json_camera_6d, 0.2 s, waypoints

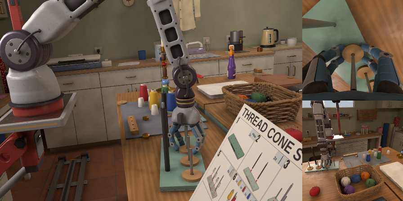R 126 159 970, 8 96 27, 85 8 -52, 40, tips 19 -28 146, 18 28 146, -18 32 146, -18 -31 146. Base. Camera 458, -8 -96 -27
{"arm": {"position": [0.126, 0.159, 0.970], "rotation": [0.519, -0.272, 0.810, 0.851, 0.076, -0.520], "gripper": 0.040, "thumb": [0.019, -0.028, 0.146], "index": [0.018, 0.028, 0.146], "middle": [-0.018, 0.032, 0.146], "ring": [-0.018, -0.031, 0.146]}, "base": [0.000, 0.000, 0.000]}

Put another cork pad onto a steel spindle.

{"arm": {"position": [0.126, 0.159, 0.970], "rotation": [0.519, -0.272, 0.810, 0.851, 0.076, -0.520], "gripper": 0.043, "thumb": [0.019, -0.030, 0.146], "index": [0.018, 0.030, 0.146], "middle": [-0.018, 0.034, 0.146], "ring": [-0.018, -0.033, 0.146]}, "base": [0.000, 0.000, 0.000]}
